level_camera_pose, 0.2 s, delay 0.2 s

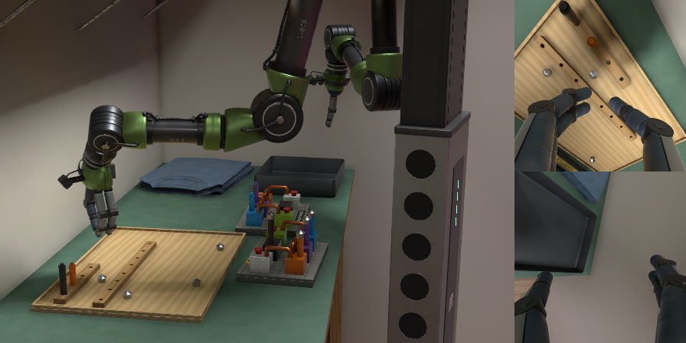R 200 387 2351, -21 67 71, -18 -74 64, 126, tips 0 -75 146, 12 74 147, -12 74 147. L -342 532 1598, 1 100 0, -58 1 82, 24, tips 0 21 146, 12 -20 147, -12 -20 146. Base. Camera 1481, 0 25 97, 100 0 0
R550597838479567571482426564126t500500500i500500500m500500500 L415633650501600500442501582024t500500500i500500500m500500500 B500500500

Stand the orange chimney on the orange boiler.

L402640635500600500435500576023
